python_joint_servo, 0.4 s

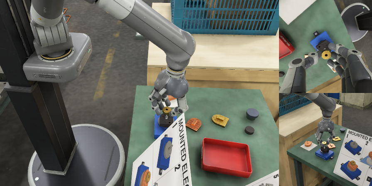R joints 57 39 48 106 -51 65 -159, 537 -165 935, -8 5 -100, -84 54 9, 26, tips 0 -24 175, 30 17 177, 0 26 179, -30 18 177. Torso joints 762. Base. Camera 535 -818 1586, -12 74 -66, 99 14 -2
arm.servo_j([0.996, 0.689, 0.846, 1.850, -0.885, 1.141, -2.768])
arm.gripper.move(0.026)
arm.move_thumb(0.000, -0.024, 0.175)
arm.move_index(0.030, 0.017, 0.177)
arm.move_middle(0.000, 0.026, 0.179)
arm.move_ring(-0.030, 0.018, 0.177)
torso.move(0.762)
base.move(0.000, 0.000, 0.000)

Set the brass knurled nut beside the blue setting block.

arm.servo_j([1.070, 0.557, 0.881, 2.041, -0.767, 1.001, -2.388])
arm.gripper.move(0.011)
arm.move_thumb(0.000, -0.017, 0.173)
arm.move_middle(0.000, 0.014, 0.176)
